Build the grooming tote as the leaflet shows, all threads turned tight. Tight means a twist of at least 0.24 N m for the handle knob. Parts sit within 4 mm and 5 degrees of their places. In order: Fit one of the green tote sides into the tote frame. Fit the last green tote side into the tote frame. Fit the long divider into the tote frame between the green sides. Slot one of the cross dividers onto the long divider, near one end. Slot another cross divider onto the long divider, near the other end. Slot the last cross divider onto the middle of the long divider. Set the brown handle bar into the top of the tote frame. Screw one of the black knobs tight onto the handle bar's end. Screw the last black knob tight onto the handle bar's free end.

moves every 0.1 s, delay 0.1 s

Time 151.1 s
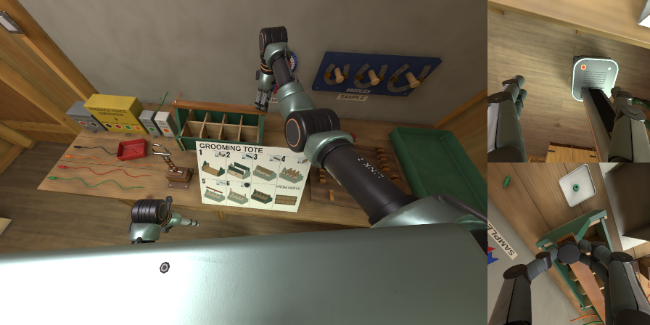C560 R519621392500600499427499431027t500477645i512522646m488521647e538575316 L432678279500600500600500507126t500575645i512426647m488426647e434621199

R501499497500557500500i500492498
R501499497500558500500
R500499497500558500500t500514495i500491497m500490496
R500499497500557500500t500515495i500490497m500489496
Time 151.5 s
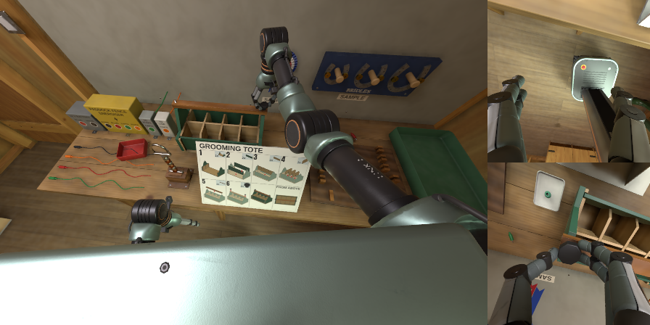C560 R519622392500600500400500505027t500477645i512522646m488522647e538576315 L432678279500600500600500507126t500575645i512426647m488426647e434621199

R500499497500557500500t500517494i500489496m500488496
R499499496500558500500i500488496m500487496
R499499497500558500500
R499499497500557500500
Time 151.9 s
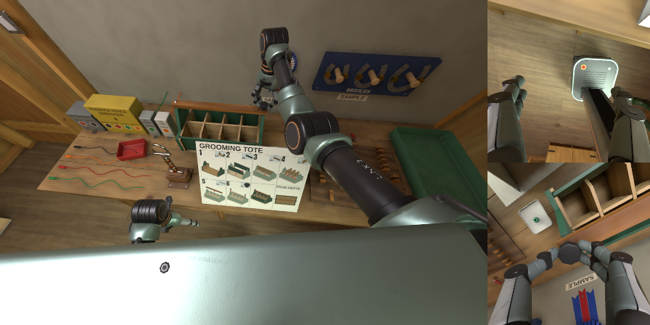C560 R519622392499600500435500576027t500478645i512521646m488522646e537577315 L432678279500600500600500507126t500575645i512426647m488426647e434621199

R499499497500557500500
R498499497500556500500
R498499498500556500500
R498499498501558500500
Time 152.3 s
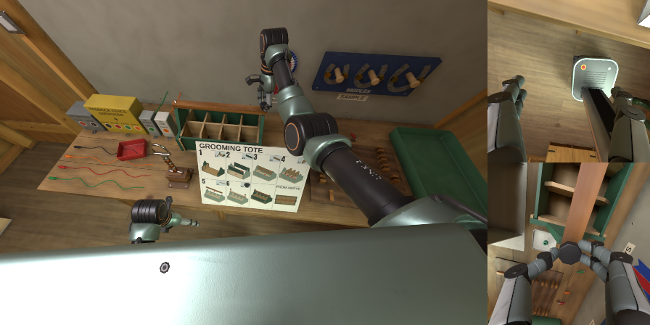C560 R519622391500600500509500600027t500478645i512522646m488522646e537578315 L432678279500600500600500507126t500575645i512426647m488426647e434621199

R498499498501558500500
R499499499500558501500
R499499499500557501500
R499499499500557500500
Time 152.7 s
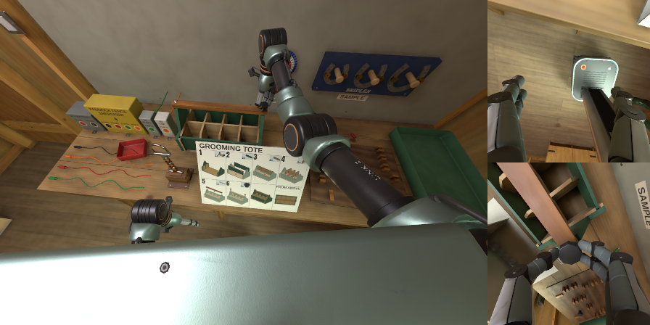C560 R519622392500600501572500569027t500478645i512522646m488522647e537578315 L432678279500600500600500507126t500575645i512426647m488426647e434621199

R499499499500557500500
R499499499500556500500
R500499499500556500500
R500499499500557500500
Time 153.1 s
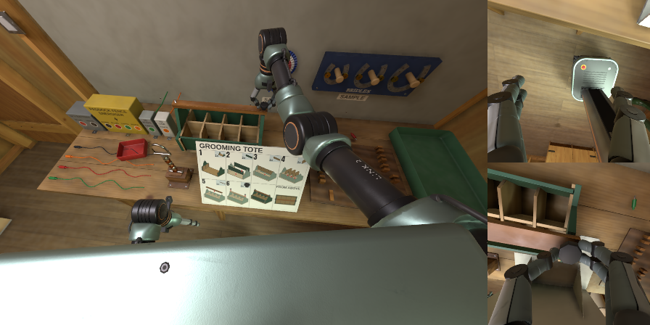C560 R519622392501600500600499496027t500478645i512522646m488522647e537577315 L432678279500600500600500507126t500575645i512426647m488426647e434621199

R500499499500558500500
R501499499500556500500
R501499499500548500500
R501499499500537500500
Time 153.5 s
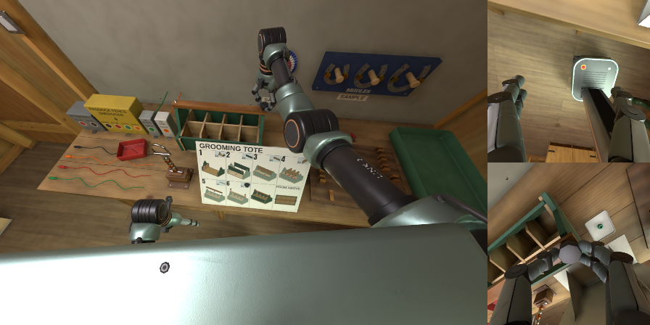C560 R519622392501600500567499426027t500478645i512522646m488522647e537575316 L432678279500600500600500507126t500575645i512426647m488426647e434621199

R501499498500522500500
R500499498501509500500
hold
hold
